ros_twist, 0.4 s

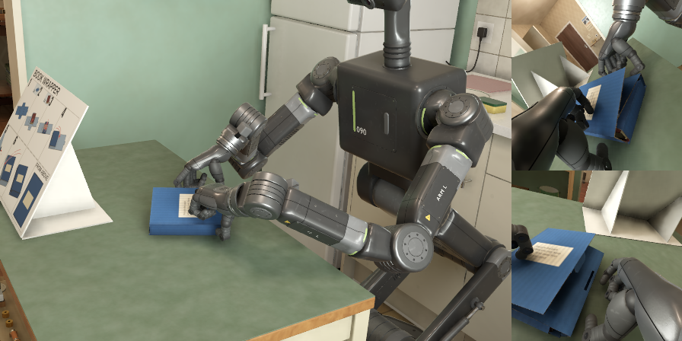R 521 -121 14, 21 28 -94, 89 -46 5, 33, tips 15 14 109, 15 80 110, 7 44 75, -10 40 66, -21 39 59. L 575 18 27, 8 -43 -90, -17 88 -44, 33, tips 16 -14 109, 15 -80 110, 7 -43 75, -10 -40 66, -21 -39 60. Base. Camera 1144 1033 589, -52 -78 -35, -84 54 5

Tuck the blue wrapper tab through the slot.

right_twist: {linear: {x: 0.008, y: 0.019, z: -0.012}, angular: {x: 0.04, y: 0.08, z: -0.03}}
right_gripper: {position: 0.033}
right_thumb: {thumb_x: 0.000, thumb_y: 0.000, thumb_z: 0.000}
right_index: {index_x: 0.000, index_y: 0.000, index_z: 0.000}
right_middle: {middle_x: 0.000, middle_y: 0.000, middle_z: 0.000}
right_ring: {ring_x: 0.000, ring_y: 0.000, ring_z: 0.000}
right_little: {little_x: 0.000, little_y: 0.000, little_z: 0.000}
left_twist: {linear: {x: 0.003, y: -0.003, z: 0.001}, angular: {x: -0.02, y: -0.01, z: -0.13}}
left_gripper: {position: 0.033}
left_thumb: {thumb_x: 0.000, thumb_y: 0.000, thumb_z: 0.000}
left_index: {index_x: 0.000, index_y: 0.000, index_z: 0.000}
left_middle: {middle_x: 0.000, middle_y: 0.000, middle_z: 0.000}
left_ring: {ring_x: 0.000, ring_y: 0.000, ring_z: 0.000}
left_little: {little_x: 0.000, little_y: 0.000, little_z: 0.000}
cmd_vel: {linear: {x: 0.000, y: 0.000}, angular: {z: 0.000}}
